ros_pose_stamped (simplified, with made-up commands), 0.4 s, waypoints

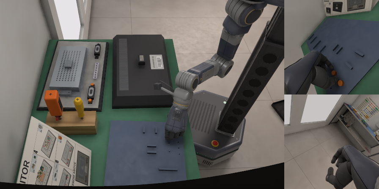R 532 -634 78, 0 0 -100, 73 -69 0, 4, tips 18 33 106, 18 61 108, 7 43 74, -10 40 66, -22 39 60. L 196 572 27, 0 0 -100, 9 -100 0, 12, tips 15 -27 125, 15 -66 126, 6 -44 74, -10 -40 66, -21 -39 60. Base. Camera 146 1099 935, 19 -58 -79, -93 -37 4
right_pose: {position: {x: 0.5323, y: -0.6344, z: 0.0777}, orientation: {x: 0.919, y: 0.395, z: -0.001, w: 0.001}}
right_gripper: {position: 0.0044}
right_thumb: {thumb_x: 0.0180, thumb_y: 0.0327, thumb_z: 0.1061}
right_index: {index_x: 0.0181, index_y: 0.0608, index_z: 0.1075}
right_middle: {middle_x: 0.0067, middle_y: 0.0434, middle_z: 0.0741}
right_ring: {ring_x: -0.0101, ring_y: 0.0403, ring_z: 0.0660}
right_little: {little_x: -0.0216, little_y: 0.0387, little_z: 0.0599}
left_pose: {position: {x: 0.1959, y: 0.5719, z: 0.0265}, orientation: {x: 0.999, y: 0.044, z: 0.001, w: 0.001}}
left_gripper: {position: 0.0125}
left_thumb: {thumb_x: 0.0149, thumb_y: -0.0274, thumb_z: 0.1247}
left_index: {index_x: 0.0150, index_y: -0.0659, index_z: 0.1256}
left_middle: {middle_x: 0.0062, middle_y: -0.0438, middle_z: 0.0742}
left_ring: {ring_x: -0.0099, ring_y: -0.0400, ring_z: 0.0659}
left_little: {little_x: -0.0212, little_y: -0.0388, little_z: 0.0597}
base: {forward: 0.0000, left: 0.0000, turn_left: 0.000}

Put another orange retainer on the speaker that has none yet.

right_pose: {position: {x: 0.5322, y: -0.6343, z: 0.0776}, orientation: {x: 0.919, y: 0.395, z: -0.001, w: 0.001}}
left_pose: {position: {x: 0.1959, y: 0.5719, z: 0.0245}, orientation: {x: 0.999, y: 0.043, z: 0.001, w: 0.000}}
left_gripper: {position: 0.0048}
left_thumb: {thumb_x: 0.0149, thumb_y: -0.0334, thumb_z: 0.1247}
left_index: {index_x: 0.0150, index_y: -0.0609, index_z: 0.1256}
left_middle: {middle_x: 0.0061, middle_y: -0.0436, middle_z: 0.0737}
left_ring: {ring_x: -0.0100, ring_y: -0.0399, ring_z: 0.0658}
left_little: {little_x: -0.0209, little_y: -0.0388, little_z: 0.0597}
